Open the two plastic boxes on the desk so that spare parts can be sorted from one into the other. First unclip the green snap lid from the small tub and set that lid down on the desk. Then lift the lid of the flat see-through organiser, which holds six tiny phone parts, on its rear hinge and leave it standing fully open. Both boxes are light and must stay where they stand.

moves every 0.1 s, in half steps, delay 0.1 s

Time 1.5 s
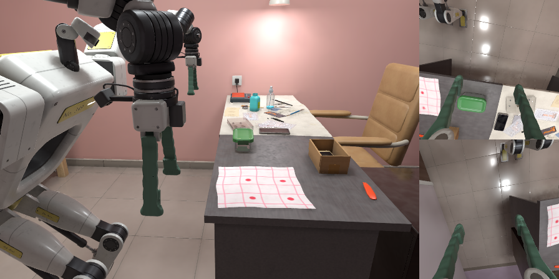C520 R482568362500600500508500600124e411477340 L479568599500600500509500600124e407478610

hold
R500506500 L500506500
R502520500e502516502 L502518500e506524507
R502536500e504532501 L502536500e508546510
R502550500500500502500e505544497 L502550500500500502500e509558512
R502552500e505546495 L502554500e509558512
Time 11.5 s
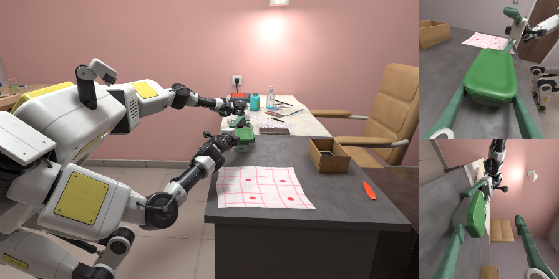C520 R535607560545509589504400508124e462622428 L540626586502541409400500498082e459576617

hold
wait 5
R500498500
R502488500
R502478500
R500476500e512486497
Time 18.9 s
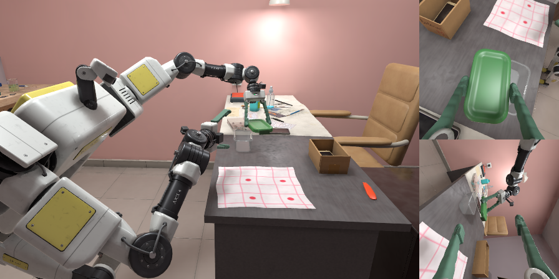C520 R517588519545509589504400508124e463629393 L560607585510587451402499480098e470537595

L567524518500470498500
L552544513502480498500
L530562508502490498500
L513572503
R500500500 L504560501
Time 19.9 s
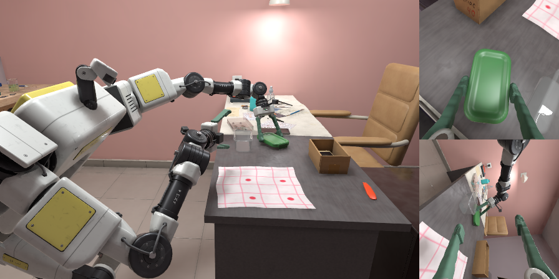C520 R517588519545509589504400508124e463629393 L576627589521586454409500458098e479558592

hold
hold
L500504500500500502526
hold
hold
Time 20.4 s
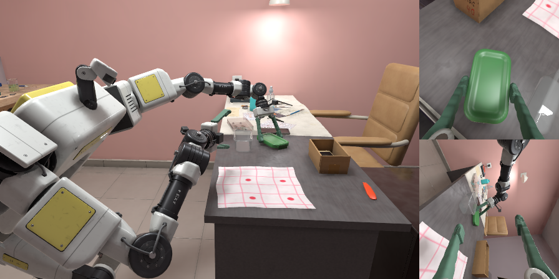C520 R517588519545509589504400508124e462629393 L575628589521586454409500458098e479559592

R500500500
hold
hold
hold
hold
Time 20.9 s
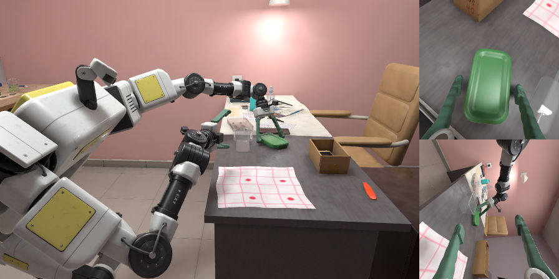C520 R517588519545509589504400508124e462630393 L575628589521587454409500458124e479559591

L500496500
L500476500
L498454502502500498500
L492436512505500493500
L482426522510500488500
L474426532513500485500
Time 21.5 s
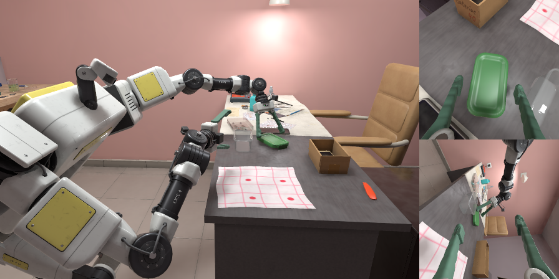C520 R517589519545509589504400508124e462630393 L575620590523587456409502458124e477551592

L467434538515498482500
L465442545516498482500
R500500500 L457454557520500479500
L449466567521500475500e429408495
L439478575523500472500e417418506
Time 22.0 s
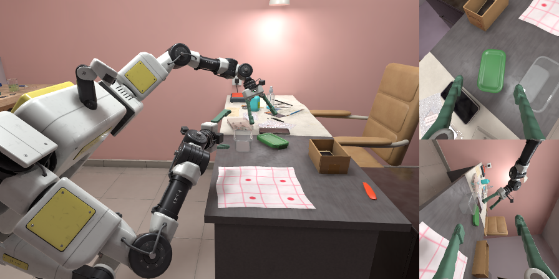C520 R517588519545509589504400508124e462630393 L566603601539587469412525459124e462522593

L434488582525498474500e410436520
L433494585525498474500e405454535
L433496585525500474500e398472549
L432496583525500474500e393490561
L432498583523500474500e395504560
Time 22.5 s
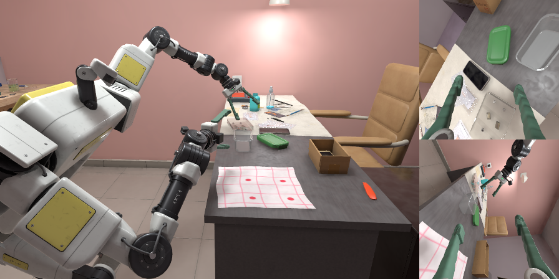C520 R517588519545509589504400508124e462629393 L549599623561578488423555468124e436507601

L434500582524500472500e407508550
L434508582526498472500e418512539
L437518577526498470500e429524540
L441528575526498470500
L454532559523498474500e465538536
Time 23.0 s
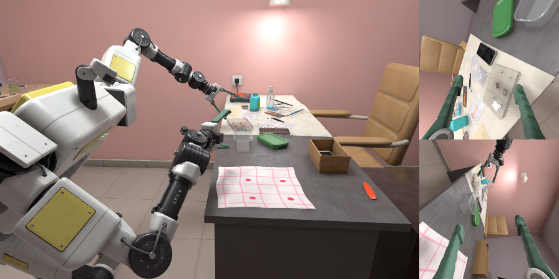C520 R517588519545509589504400508124e462630393 L531600645580560504442580483124e412510614

L468528540516500480500e484532528
L484516520510500488500
hold
L500502500
L500500500
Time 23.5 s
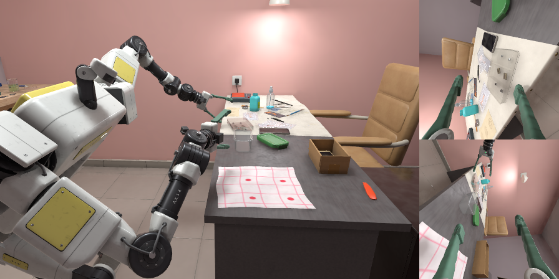C520 R517588519545509589504400508124e462629393 L523606654588545512455589494124e406517621

hold
L508510500501500494500
L518524500501500487500
L523530501501498485500
L525522503501498487500
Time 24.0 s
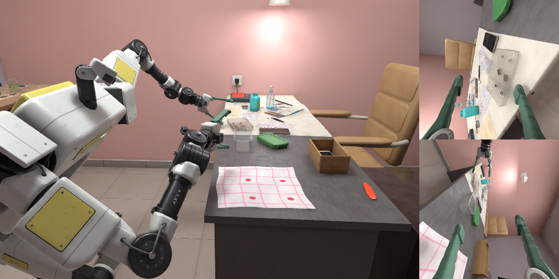C520 R517589519545509589504400508124e462629393 L525609654591540512460592494124e407522624

L527510502
L527502502502500498500
L519490502
L508478500
L502464500
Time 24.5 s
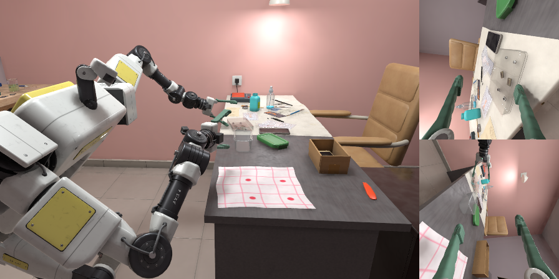C520 R517589519545509589504400508124e462629393 L531610655592536513464593495124e409529628

L504456499
L511446502500500502500
L519436502499500504500
L528432504499500506500
L536434504499500506500
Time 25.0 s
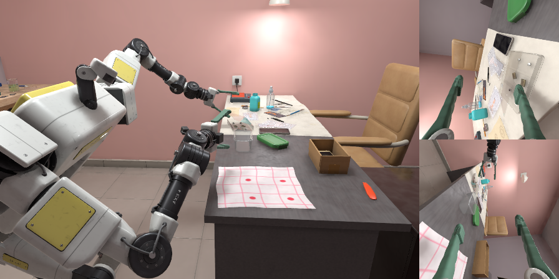C520 R517588519545509589504400508124e462629393 L534596655592538513462593495124e408520623

L544442506499500506500
L553448507499500506500
L559456509499500506500
L563462508499500506500
L568472510499500506500
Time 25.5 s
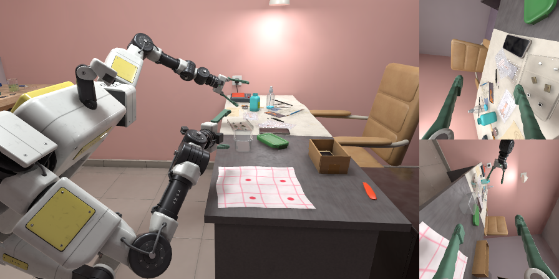C520 R517588519545509589504400508124e462629393 L548582657589544512457590494124e416515617

L572480511499498504500
L574492510499498504500
L572500511501500504500
L563504508501500504500
L551508507
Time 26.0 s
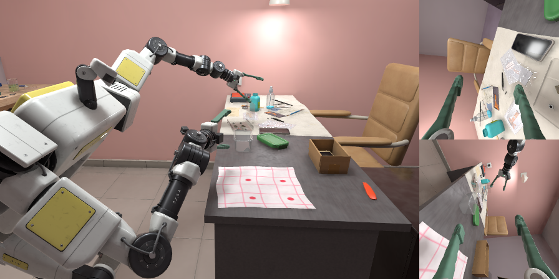C520 R517589519545509589504400508124e462629393 L567579660587549512452587493124e434519614

L538508506500500502500
L530508506
L519504504
hold
L498500500500498500500
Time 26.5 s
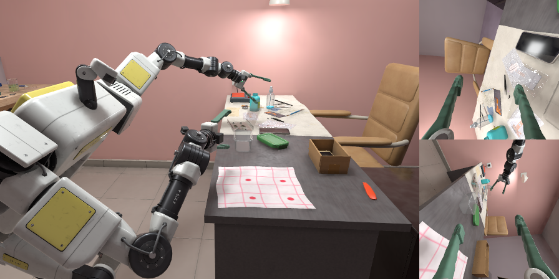C520 R517589519545509589504400508124e462629393 L576581661586550512450587493124e444526612

hold
L500500500500500500500
hold
L492498500
L479492497
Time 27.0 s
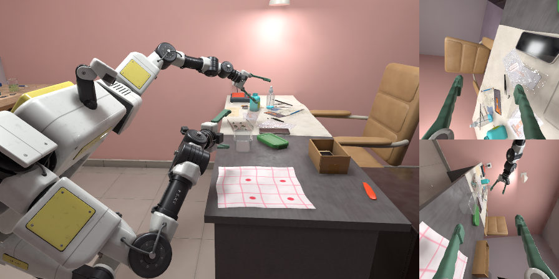C520 R517589519545509589504400508124e462629393 L576580661586550512450586493124e444525612

L464488494
L454486494
L437486492
L420482489
L411478487
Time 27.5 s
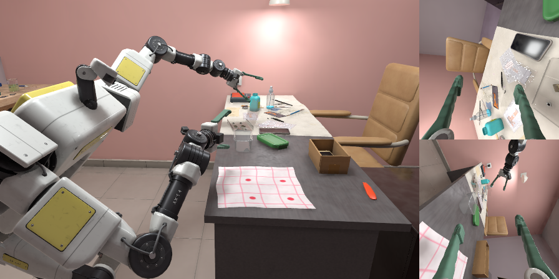C520 R517589519545509589504400508124e462629393 L563577659586550512451587493124e433518613

L413478487
L430486489
L450492495
L473496498
hold
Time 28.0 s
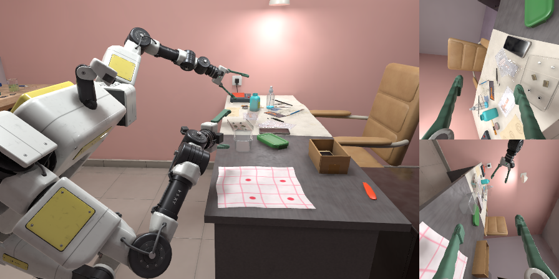C520 R517588519545509589504400508124e462629393 L544573657586550512451587493124e414509613

hold
L502500500
hold
hold
L500500500
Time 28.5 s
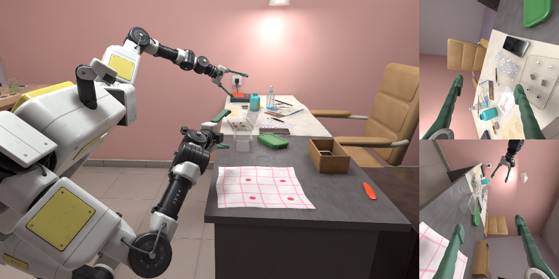C520 R517588519545509589504400508124e462629393 L544573657586550512450587493124e413508612

hold
hold
hold
hold
hold
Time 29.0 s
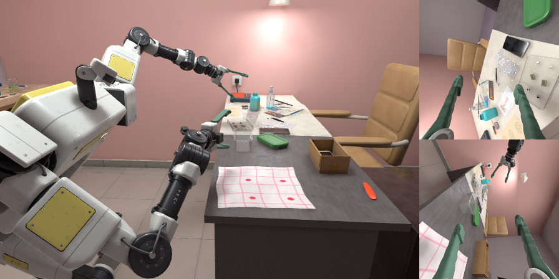C520 R517588519545509589504400508124e462629393 L544573657586550512450587493124e413508612

hold
hold
hold
hold
hold
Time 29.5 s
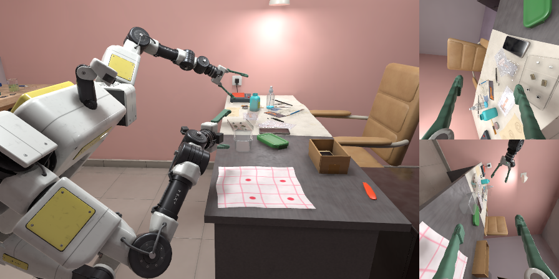C520 R517588519545509589504400508124e462629393 L544573657586550512450587493124e413508612

done
